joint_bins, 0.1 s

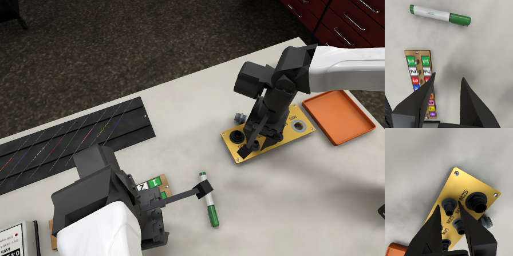R joints 32 31 84 65 90 91, 380 -46 37, 0 0 -100, 86 52 0, 36. L joints 2 3 106 71 90 72, 331 246 101, 0 -1 -100, -94 34 0, 51. Camera 241 217 612, 42 -23 -88, -52 -85 -3

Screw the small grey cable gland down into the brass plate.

129 134 118 131 128 88 123 128 128 128 128 128 128 173
